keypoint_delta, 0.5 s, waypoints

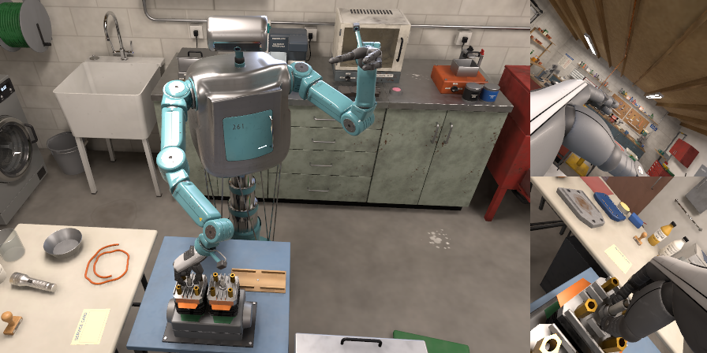R -231 1038 782, 0 100 0, -99 0 -15, 10, tips 16 30 124, 16 66 126, 7 43 71. L 222 423 1017, -80 -5 -60, -59 27 76, 96, tips 15 12 123, 21 -106 124, 4 -106 125. Base. Camera 2015, 0 62 78, 100 0 0

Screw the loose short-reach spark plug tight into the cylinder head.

R500469499505499502496499501t499497500i499500499m499501503 L500500500 B500500500
